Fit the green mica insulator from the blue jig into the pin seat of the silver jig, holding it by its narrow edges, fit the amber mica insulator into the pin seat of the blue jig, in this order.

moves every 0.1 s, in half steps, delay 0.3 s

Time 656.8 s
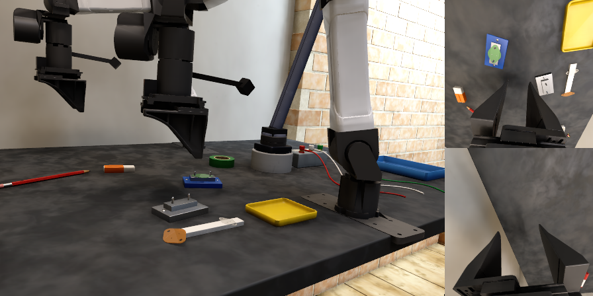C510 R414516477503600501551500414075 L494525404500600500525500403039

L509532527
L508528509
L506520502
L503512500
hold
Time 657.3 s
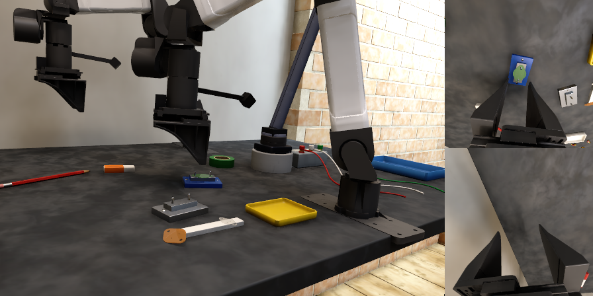C510 R414516477503600501551500414075 L496532418500600500518500402039

hold
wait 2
L501512498501500498500
L502520497504500498500
L503526500
L503524500
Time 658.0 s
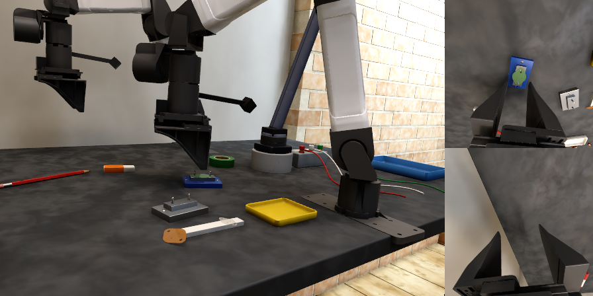C510 R414516477503600501551500414075 L497533418500600500519500402039

L503520500
L502514497
L501508498
hold
hold
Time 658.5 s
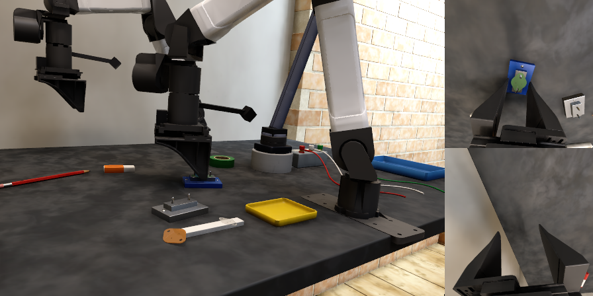C510 R414516477503600501551500414075 L497538418501600502518502402039

L501504498501498498489
hold
hold
L502504501498500499500
hold
L501502498
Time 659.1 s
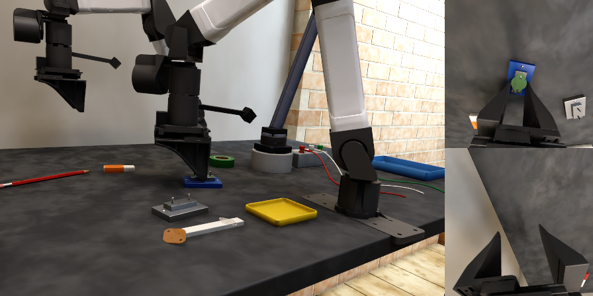C510 R414516477503600501551500414075 L497538418501600502519502402029

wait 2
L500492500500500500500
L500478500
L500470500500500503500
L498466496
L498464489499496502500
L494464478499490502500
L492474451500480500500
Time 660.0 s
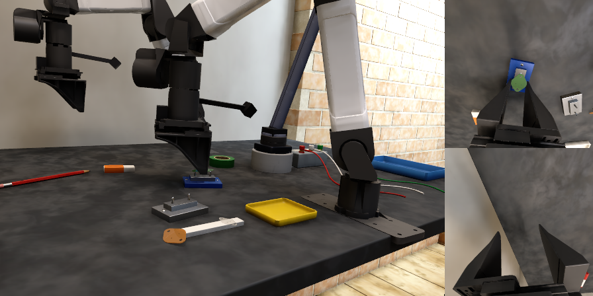C510 R414516477503600501551500414075 L497535418500600502519502402029

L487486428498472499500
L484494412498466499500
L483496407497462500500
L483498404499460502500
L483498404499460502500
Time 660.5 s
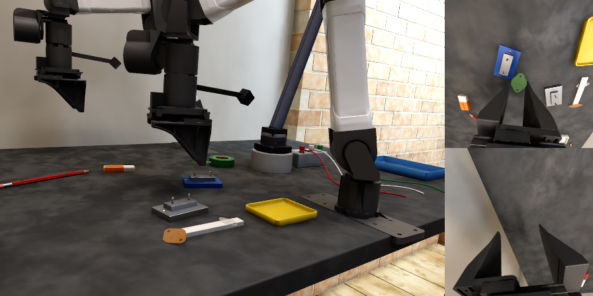C510 R414516477503600501551500414075 L496530407501600501534501406029

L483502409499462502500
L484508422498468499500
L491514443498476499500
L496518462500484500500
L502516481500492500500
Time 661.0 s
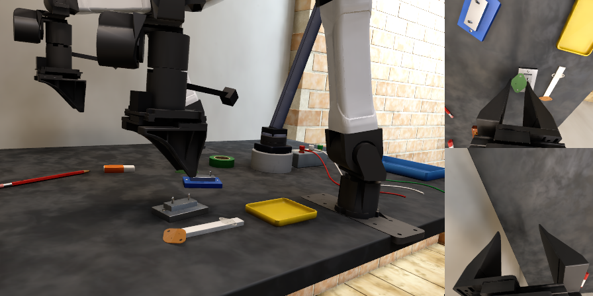C510 R414516477503600501551500414075 L491530384499600500562500422029

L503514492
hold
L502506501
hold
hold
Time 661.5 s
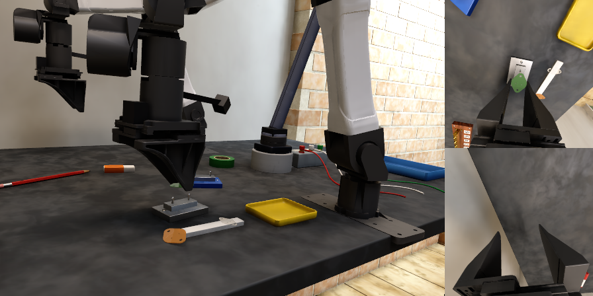C510 R414516477503600501551500414075 L491533377500600499569500428029

hold
L502512501507500498500
L502518501510502497500
L499516502510502497500
L497510500508502499500
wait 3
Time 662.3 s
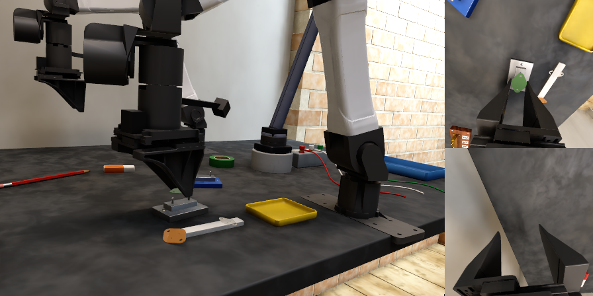C510 R414516477503600501551500414075 L491535377501600504569502427029

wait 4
L497504500
L500508500503500500500
L503510500
L503512502
L502512501
L501510498
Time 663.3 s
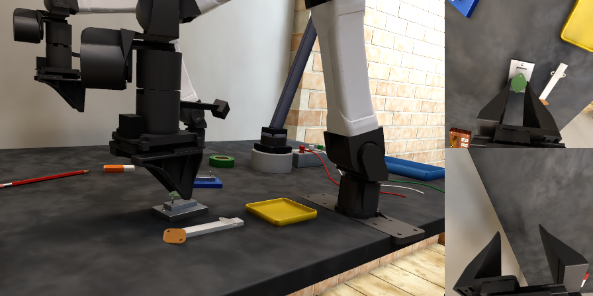C510 R414516477503600501551500414075 L491536377501600507569504427029

L502508501
hold
hold
hold
hold
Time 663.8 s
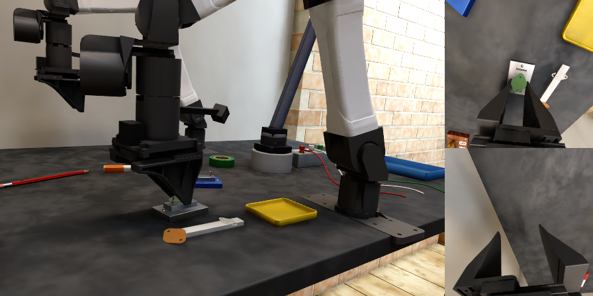C510 R414516477503600501551500414075 L491538377501600507569504427029

L499504502500500500500
L498504503496500502500
L499506502
L499506502496500502500
hold
L499500502497500500510
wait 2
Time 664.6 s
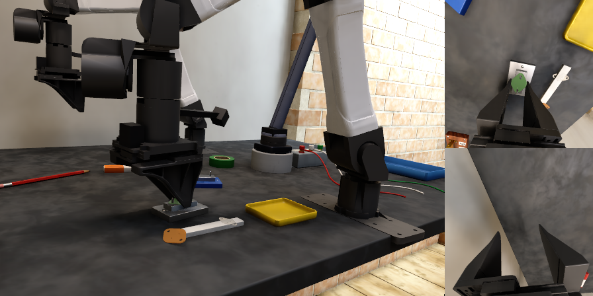C510 R414516477503600501551500414075 L491539378500600505569503427029

hold
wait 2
L498488499
L497476500500498503513
L497466498500500503500
L499462492501502498500
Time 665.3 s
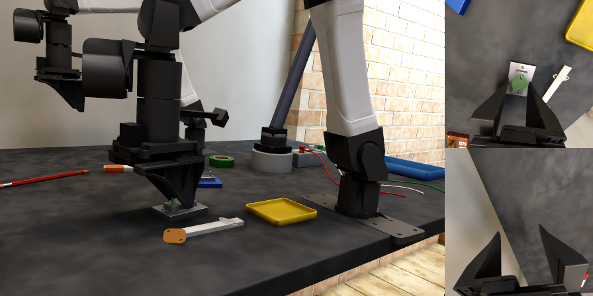C510 R414516477503600501551500414075 L491539378501600504568502427039

L499468469506504492500
L498480443512506484500
L499494416515510476500
L500504407516512472500
L500514414514512478500
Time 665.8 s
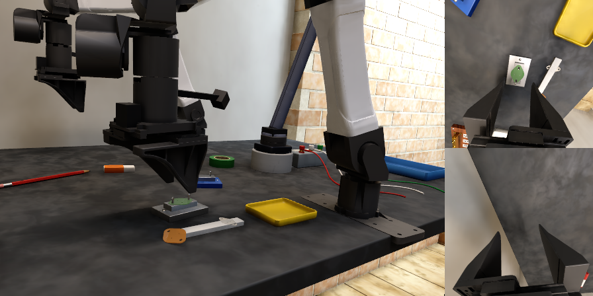C510 R414516477503600501551500414075 L491531374504600507567503426052

L502522431512510484500
L504526458508506489500
L502530481506502489500
L502526494
L501520498
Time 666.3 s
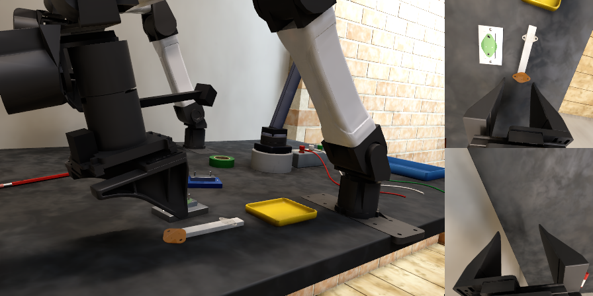C510 R414516477503600501551500414075 L491534355522596517561500421052

hold
L503506500
hold
hold
hold
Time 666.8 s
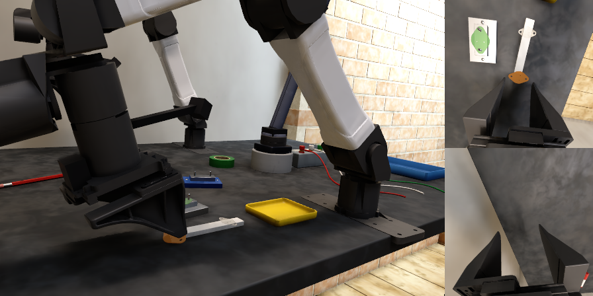C510 R414516477503600501551500414075 L491538354525595518561500420052

L502504504500502500500
L503506510502502501500
L503510510502502501500
L502512507
L500508503
L502504501
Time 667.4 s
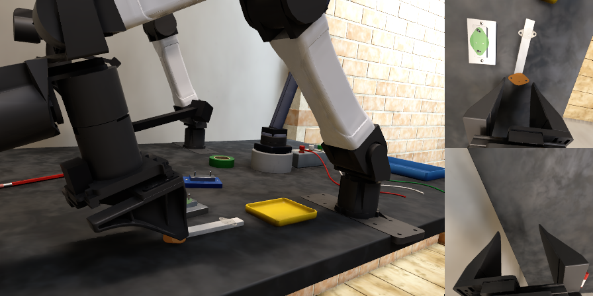C510 R414516477503600501551500414075 L491539355525595519560500420052

hold
L500500503
hold
L498498503499502502489
L499498502
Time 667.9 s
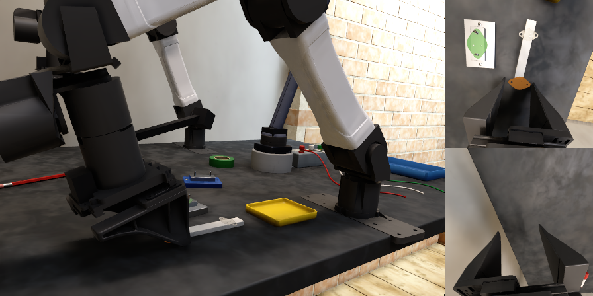C510 R414516477503600501551500414075 L492541355525595519560500420052

hold
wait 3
L500486500
L500472500
L497458500499500504500
L497452500498502506500
